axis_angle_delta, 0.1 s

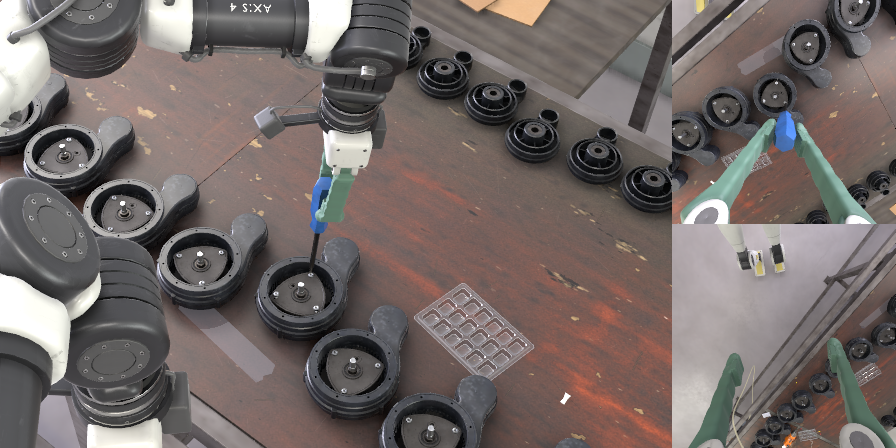R 425 86 405, 0 0 -100, 0 100 0, 124. L 635 560 203, -10 7 -99, 3 100 6, 23. Camera 503 -343 1241, 10 64 -77, 99 -12 3

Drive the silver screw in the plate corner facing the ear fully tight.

right position: 0.0 0.0 0.0
left position: 0.1 0.3 0.0; rotation: 0.09 -0.07 0.99 24.2; gripper: 0.0
